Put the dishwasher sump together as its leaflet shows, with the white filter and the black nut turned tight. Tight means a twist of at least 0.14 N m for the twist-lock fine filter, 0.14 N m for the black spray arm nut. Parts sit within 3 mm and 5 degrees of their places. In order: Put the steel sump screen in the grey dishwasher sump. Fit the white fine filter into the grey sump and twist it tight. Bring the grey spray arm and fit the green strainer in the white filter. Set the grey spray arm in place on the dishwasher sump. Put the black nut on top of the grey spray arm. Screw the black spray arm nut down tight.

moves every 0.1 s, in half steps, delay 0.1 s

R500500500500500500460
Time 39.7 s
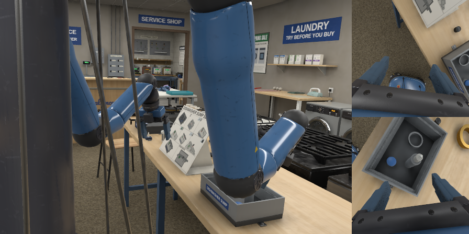C511 R577590471486589544549467581094e534555386 L482575528516596525593494464094e439550448

R511500504499498496460 L496506495499494498500
R528502511497496490460 L491514484499482496500
R551506519495494484500 L485528473498468491500
R573508525492492476460 L480540463497456485500
R591510532489488471460 L476548453495448484500
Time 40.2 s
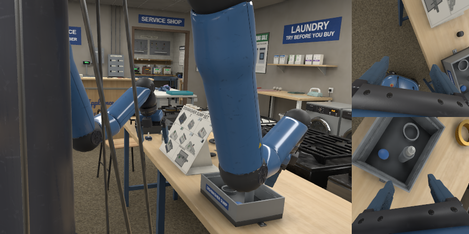C511 R586591474493591541543465583070e537553390 L480580524516595527598489481094e436552444

R599512536485486469473 L472552449494442482500
R602510537480486470500 L472554449495440479500
R602510537477484472500 L471556447495440479500
R595510534478486477500 L472554451493442480500
R584508530479488481500 L475546456494448482500
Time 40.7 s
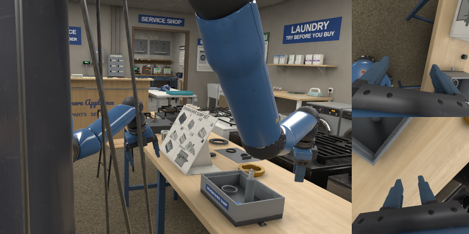C511 R613595485513596525522472594036e552541407 L472595510517593531589471536094e426558425

R568504522481490484500 L481538464497458485500
R548502514486492488500 L487526475497472490500
R527502510491496494500 L491514484498484494500
L495506494
hold
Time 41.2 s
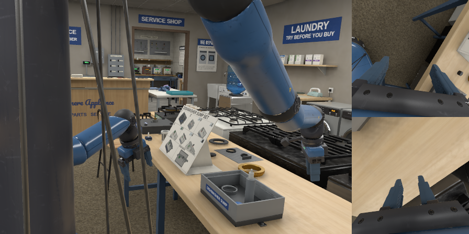C511 R627596490521597513513484598036e564522422 L468603502518593534571464561094e420559413

L500500500500500500500
hold
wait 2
B503500502
B506500504
B510500506
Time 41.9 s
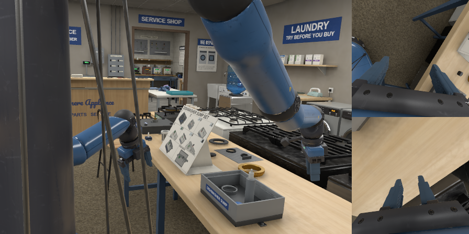C511 R627596490521597514512484598036e564521423 L468603502518592534570464561094e420559413

B512500508
B515500511
B518499513
B521499514
B523500515
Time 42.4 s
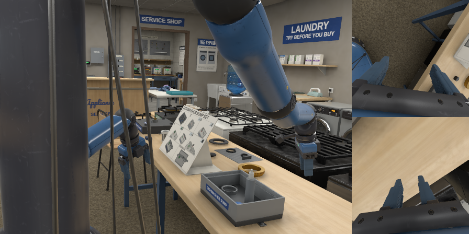C511 R626596503521597514509484598036e566521433 L467603509517592534568464564094e422559418

B525500517
B527500519
B529500520
B530500521
B532500522
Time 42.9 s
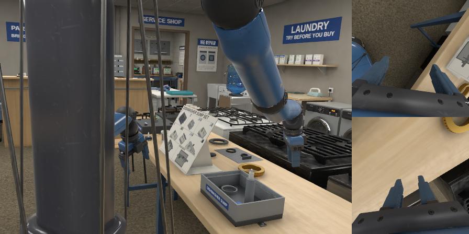C511 R623596527520597516502484599036e568521453 L464603523514592535564464568094e425559429

B533500523
B534499523
B534499524
B535500524
B535500524
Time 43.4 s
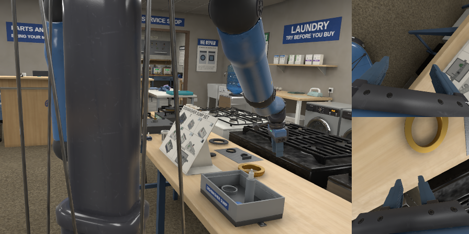C511 R616596558518597517493484598036e568521479 L458603539511592536557464574094e428559442

B535500524
B534500524
B534500523
B532500522
B531500521
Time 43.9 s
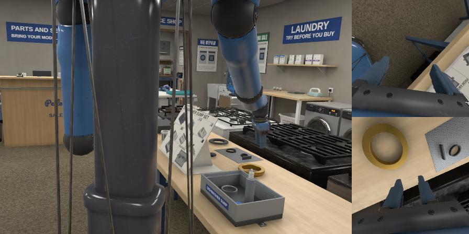C511 R607596589516597519484484597036e566521507 L451603556508593537550464579094e430559457

B530499520
B528499519
B526500518
B524500517
B521500515
